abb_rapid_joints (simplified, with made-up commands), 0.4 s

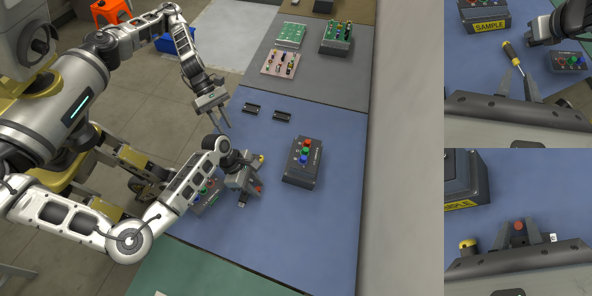R joints 68 8 -79 81 -148 85 77, 565 7 718, 59 -6 -81, -10 -99 0, 31. L joints 73 73 -84 133 -123 42 31, 431 162 796, 57 -47 -67, -64 -77 0, 25. Torso joints 234. Base. Camera 561 -324 1382, -17 56 -81, 97 23 -4
T_ROB_R: MoveAbsJ [67.7,7.9,-79.3,80.6,-148.0,84.5,76.5], v10, fine, tool0;
T_ROB_R: g_MoveTo 30.6;
T_ROB_L: MoveAbsJ [73.1,72.8,-83.8,133.0,-123.2,42.5,31.2], v10, fine, tool0;
T_ROB_L: g_MoveTo 24.8;
Set_torso [233.8];
Set_base [0.0,0.0,0.0];

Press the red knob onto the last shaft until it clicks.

T_ROB_R: MoveAbsJ [67.5,7.9,-79.4,80.4,-148.3,84.2,76.7], v10, fine, tool0;
T_ROB_R: g_MoveTo 8.6;
